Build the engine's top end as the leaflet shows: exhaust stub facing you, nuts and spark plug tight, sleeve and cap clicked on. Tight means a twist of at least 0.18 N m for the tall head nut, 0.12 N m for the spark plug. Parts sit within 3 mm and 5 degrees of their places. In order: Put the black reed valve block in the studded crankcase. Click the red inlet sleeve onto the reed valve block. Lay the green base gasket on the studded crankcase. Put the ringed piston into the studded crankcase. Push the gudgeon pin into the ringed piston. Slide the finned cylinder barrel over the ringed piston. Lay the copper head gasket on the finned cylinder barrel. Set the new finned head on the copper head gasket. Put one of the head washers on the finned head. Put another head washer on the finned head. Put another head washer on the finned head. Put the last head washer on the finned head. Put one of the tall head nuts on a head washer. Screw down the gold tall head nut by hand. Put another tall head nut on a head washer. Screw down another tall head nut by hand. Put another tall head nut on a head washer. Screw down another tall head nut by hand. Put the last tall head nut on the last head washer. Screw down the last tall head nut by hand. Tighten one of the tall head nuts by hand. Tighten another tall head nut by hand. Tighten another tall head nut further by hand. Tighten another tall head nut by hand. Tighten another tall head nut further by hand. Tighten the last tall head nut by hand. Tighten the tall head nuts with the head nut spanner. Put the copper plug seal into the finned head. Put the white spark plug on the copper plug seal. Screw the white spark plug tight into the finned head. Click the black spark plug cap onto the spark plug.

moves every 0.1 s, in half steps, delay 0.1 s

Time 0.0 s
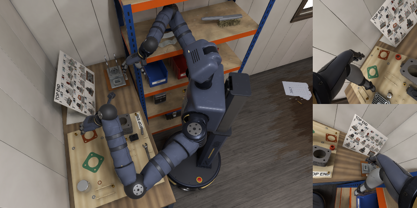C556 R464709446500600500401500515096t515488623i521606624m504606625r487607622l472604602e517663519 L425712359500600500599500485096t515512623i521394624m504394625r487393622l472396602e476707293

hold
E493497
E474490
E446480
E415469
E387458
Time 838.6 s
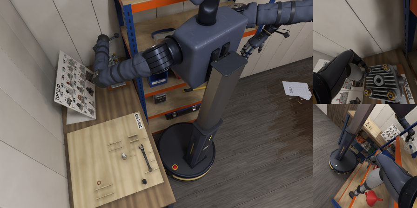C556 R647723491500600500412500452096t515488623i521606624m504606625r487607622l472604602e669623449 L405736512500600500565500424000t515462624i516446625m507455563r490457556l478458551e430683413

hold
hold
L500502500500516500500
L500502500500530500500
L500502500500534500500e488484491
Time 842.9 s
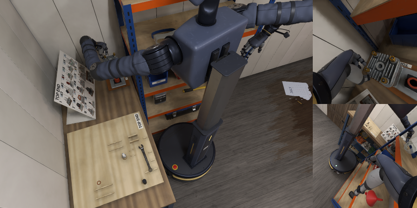C556 R647723491500600500412500452096t515488623i521606624m504606625r487607622l472604602e669623449 L405736512500600500470500405017t515476624i515430625m506457574r490460566l479461559e427677419

hold
hold
Lt499496500i500504500
hold
Lt500496500i500505500
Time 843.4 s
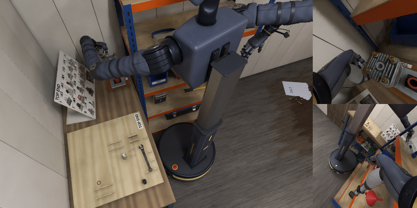C556 R647723491500600500412500452096t515488623i521606624m504606625r487607622l472604602e669623449 L405736512500600500470500405014t515474624i515432625m506457574r490460566l479461559e427677419

Lt500496500i500505500
Li500505500
Lt500497500i500505500
Lt500497500i501505500
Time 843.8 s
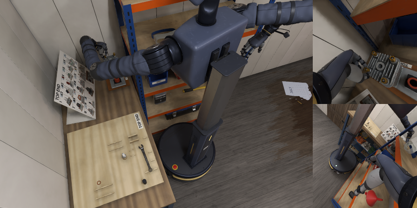C556 R647723491500600500412500452096t515488623i521606624m504606625r487607622l472604602e669623449 L405736512500600500470500405008t515470624i515437625m506457574r490460566l479461559e427677419

Lt500497500i501505500
Lt500496500i501505500
Lt500496500i500500499
Lt501489496i502513495m500500499
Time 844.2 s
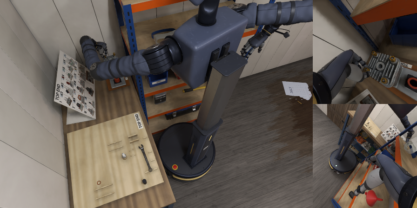C556 R647723491500600500412500452096t515488623i521606624m504606625r487607622l472604602e669623449 L405736512500600500470500405003t515467625i516442626m506457574r490460566l479461559e427677419

Lt504466484i507534481m500500497r500500498l500500498
Lt509450466i512548462r500500497
Lt510448460i514550455m500500497r500500497l501500497
Lt510447459i514550455m500500497r500500497
Lt510450461i514552454m500500497r500500497l501499498
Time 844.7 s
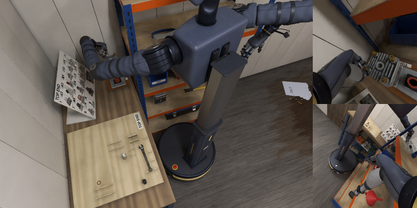C556 R647723491500600500412500452096t515488623i521606624m504606625r487607622l472604602e669623449 L405736511500600500470500405000t515462623i516441625m506456571r490460562l479461557e427677419

Lt510453464m500500497r500500497l501499498
Lt509455465i515556453m500500497r500500497l500500498
Lm500500497l500500498
Lm500500497r500499497l500500498
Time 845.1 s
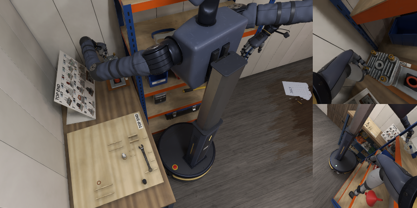C556 R647723491500600500412500452096t515488623i521606624m504606625r487607622l472604602e669623449 L405737511500600500470500405000t515460622i516439624m506456567r490460559l479460554e427677419

hold
L502496508500506500500m500499498l500499498
L502496508500518500500
L502496508500528500500t509457465i513552457m500499498r499499499l500499499
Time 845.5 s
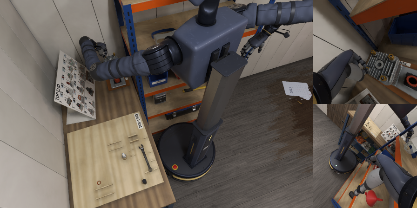C556 R647723491500600500412500452096t515488623i521606624m504606625r487607622l472604602e669623449 L404737511500600500467500406000t516456620i516442624m507456564r490459557l479459552e428677419

L502496510500532500500
L504496509500524500500
L504496507500512500500
hold
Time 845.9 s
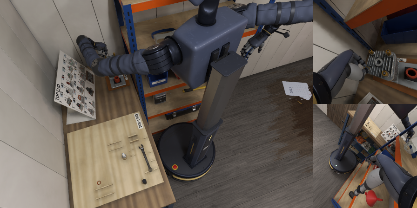C556 R647723491500600500412500452096t515488623i521606624m504606625r487607622l472604602e669623449 L404736511500600500451500413000t518456621i516441624m507455562r490458556l478459551e429676425

hold
hold
L504498509498512500500t505457466i514554456r500499500l500499500
L504498509498526500500
L504498509500530500500t504458466i514555455
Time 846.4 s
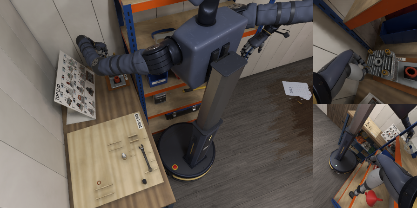C556 R647723491500600500412500452096t515488623i521606624m504606625r487607622l472604602e669623449 L404736511500600499447500415000t519456621i516439624m507455562r490458556l478458551e429675428

L506498509500528500500
L506498509500520500500
hold
Lt501458467i514556454
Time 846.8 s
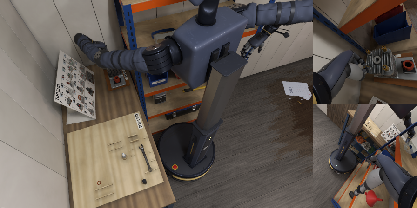C556 R647723491500600500412500452096t515488623i521606624m504606625r487607622l472604602e669623449 L403736511500600500432500427000t521456621i515439624m507455562r490457556l478458551e432672437

hold
hold
L502500501500500500500t500460468
Lt499460468i513556453
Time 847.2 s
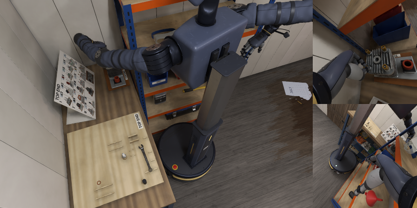C556 R647723491500600500412500452096t515488623i521606624m504606625r487607622l472604602e669623449 L403736511500600500431500427000t522455620i516439624m507455562r490457556l478458551e432672437

Li514557453
Lt499461469i514558452
L503500505t498467477i511551465
Lt498486493i504523492
Lt500501500i501500500
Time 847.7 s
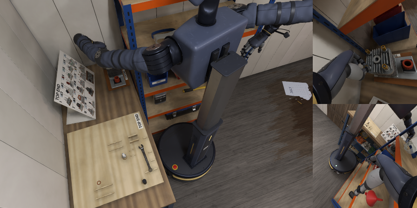C556 R647723491500600500412500452096t515488623i521606624m504606625r487607622l472604602e669623448 L403736511500600500432500427000t522454620i515437624m507455562r490457556l478458551e432672437

Lt499502500i500497500m500500501
Lt499504500i499492501
Lt498509501i499491501m500501502r500501502l500501501
Lt495516502m500501505r500503503l500502503
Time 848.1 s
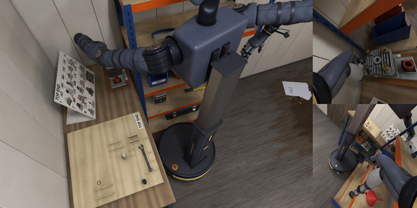C556 R647723491500600500412500453096t515488623i521606624m504606625r487607622l472604602e669623448 L404736512500600500431500427000t522458621i516437625m507455563r490457556l478458551e432672437

Lt494515503i500498500m500502507r500502506l501502506
Lt496509502i500501500m500501507r500501504l500501504
Lt498503501m500500506r500500503
Lr500500502l500500502
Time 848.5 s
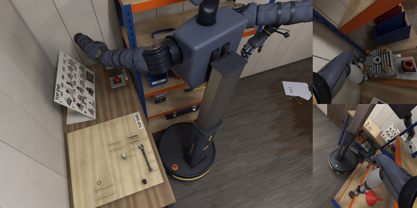C556 R647723491500600500412500453096t515488623i521606624m504606625r487607622l472604602e669623448 L404737512500600500431500427016t517474624i515430625m507457569r490460561l478460555e432672437

Lt499500500r500500502
Lr500500502
Lr500500502l501500501
Lr500500502
hold
Ll500501501
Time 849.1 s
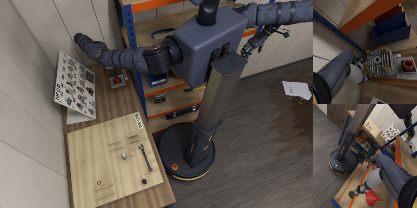C556 R647723491500600500412500452096t515488623i521606624m504606625r487607622l472604602e669623449 L404736512500600500431500427017t515475624i515431625m507457574r490460566l479461559e432672437

hold
Lm499500501
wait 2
Le494490501
hold
L500498500500500500500e492484500
Le492484500
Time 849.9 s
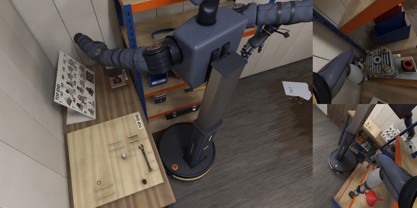C556 R647723491500600500412500452096t515488623i521606624m504606625r487607622l472604602e669623449 L404737512500600500431500427017t515475624i515431625m506457574r490460566l478461559e432670437

hold
L500500500
hold
hold
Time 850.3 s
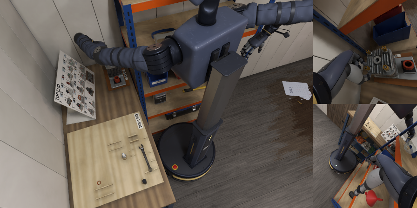C556 R647723491500600500412500452096t515488623i521606624m504606625r487607622l472604602e669623449 L404736512500600500431500427017t515475624i515431625m506457574r490460566l478461559e431668437

L507498504
L514498507500494500500
L509498504500468500500
L502500500500440500500
L500498498502430500500
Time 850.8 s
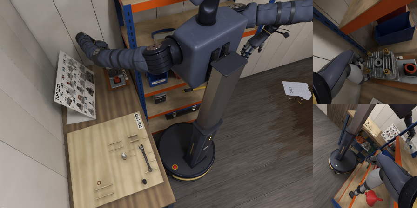C556 R647723492500600500412500452096t515488623i521606624m504606625r487607622l472604602e669623449 L406736513500600499439499421017t515475624i515431625m506457574r490460566l478461559e429670432

L500498498502428500500
L500500500502430500500e478478448
L502500501502432500500
L502498501500436500500e494496473
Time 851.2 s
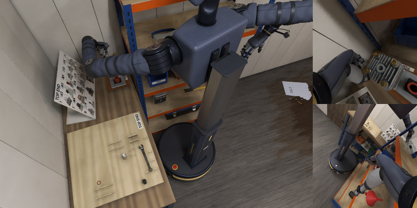C556 R647723491500600500412500452096t515488623i521606624m504606625r487607622l472604602e669623449 L405736512500600499481499402017t515475624i515431625m506457574r490460566l478461559e423668417

L502498501500436500500e506526480
L502502500500430500500e518550488
L498500500500420502500e525558500
L496498501500436502500
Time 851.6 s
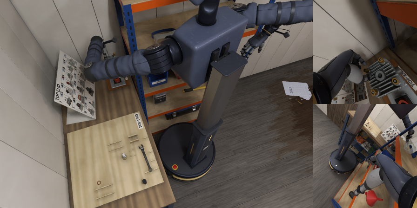C556 R647723491500600500412500452096t515488623i521606624m504606625r487607622l472604602e669623449 L406736513500600500536499407017t515475624i515431625m506457574r490460566l478461559e424672412

L498498500500470502500
L500500500500492500500
hold
L498502499
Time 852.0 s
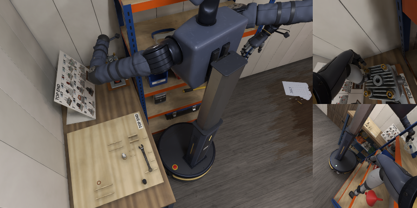C556 R647723492500600500412500452096t515488623i521606624m504606625r487607622l472604602e669623448 L406736513500600500561500421017t515475624i515431625m506457574r490460566l478461559e426677413

hold
L500500500
L500500500
L495502497
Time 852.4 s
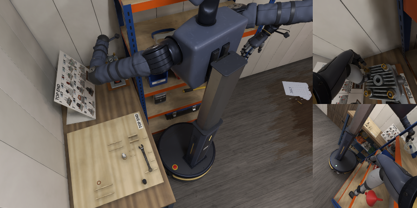C556 R647723491500600500412500452096t515488623i521606624m504606625r487607622l472604602e669623449 L405736513500600500561500421017t515475624i515431625m506457574r490460566l478461559e426677413

hold
L497500497
hold
hold
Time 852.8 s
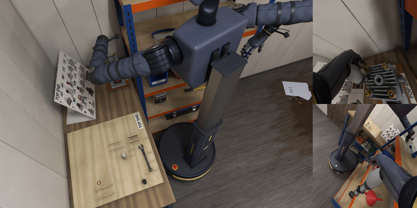C556 R647723491500600500412500452096t515488623i521606624m504606625r487607622l472604602e669623449 L405736512500600500561500421017t515475624i515431625m506457574r490460566l478461559e426677413

hold
Lt500496500i500505500
hold
Lt500496500i500505500
Lt500496500i500505500
Li500505500
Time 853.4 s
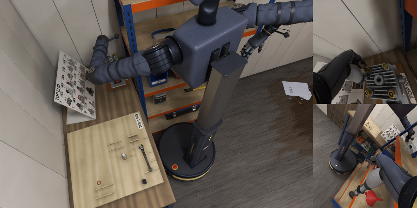C556 R647723491500600500412500452096t515488623i521606624m504606625r487607622l472604602e669623449 L405736512500600500561500421011t515472624i515435625m506457574r490460566l478461559e426677413

Lt500497500i501505500
Lt500497500i501506500
Lt499496500i500505500
Li500501499
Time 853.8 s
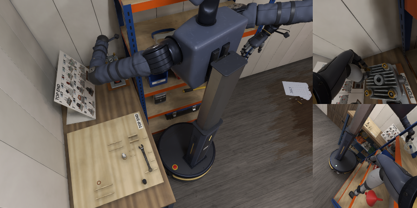C556 R647723491500600500412500452096t515488623i521606624m504606625r487607622l472604602e669623449 L405736512500600500561500421004t515468624i516441626m506457574r490460566l478461559e426677413

Lt500497499i501505498
Lt501491497i502511496m500500498r500500498l501500498
Lt502485495i503517494m501500497r500500497
Lt502484494i503518493m501500497l501500497
Lm500500497r500500497
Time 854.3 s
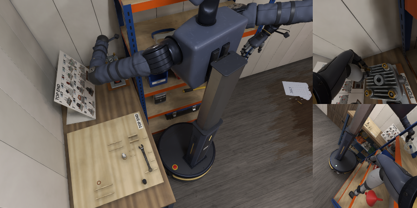C556 R647723491500600500412500452096t515488623i521606624m504606625r487607622l472604602e669623448 L405736512500600500561500421001t515466624i517443625m506457573r490460564l479461558e426677413

Lm500500497r500500497l501500497
Lt501485495m500500497r500500497
Lm500500497r500500497l500500498
Lm500500497r500499497l500500498
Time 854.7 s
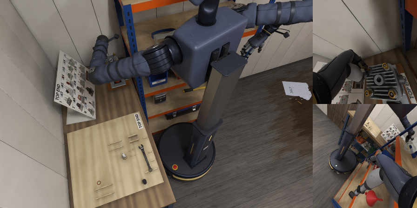C556 R647723491500600500412500452096t515488623i521606624m504606625r487607622l472604602e669623449 L405736512500600500561500421001t516466624i517443625m506457569r490460561l479461555e426677413

hold
Lm500500497r500499498l500499498
hold
hold
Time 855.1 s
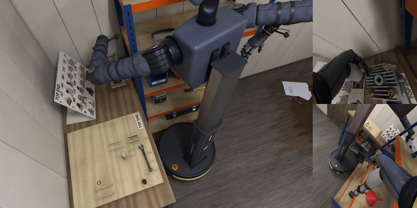C556 R647723491500600500412500452096t515488623i521606624m504606625r487607622l472604602e669623449 L405736512500600500561500421001t516466624i517443625m506456565r490459557l479460552e426677413

Lm500499498r500499499l500499499
hold
hold
Lt502484495r499498499l500499500
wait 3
L502500500t502485495i502515494m500500501r500500501
Lt500500499i500500499m500500502l500500501
Lt500505500i500495500m500500503r500501502l500501502
Lr500501502
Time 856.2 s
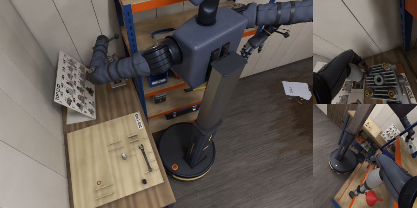C556 R647723491500600500412500452096t515488623i521606624m504606625r487607622l472604602e669623449 L405736512500600500561500421003t516467624i517442625m507455564r490457557l478458552e426677412

Lt501503500i499498500m500500502r500501502l501501502
Lt502501500i498499500r500500502l501500502
Lm500500502
Lt502496499i500505499r500500501
Lt501487497i502513497r500500501l500500501
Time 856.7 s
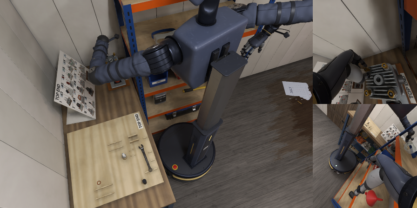C556 R647723491500600500412500452096t515488623i521606624m504606625r487607622l472604602e669623448 L405736512500600500561500421008t517470624i516438625m507456567r490458560l478459554e426677413

Lt500480495i503520494m500500501
Lt496482495i503520493
Li503520493
L500500498t498482494i504520492m500500501r500500501
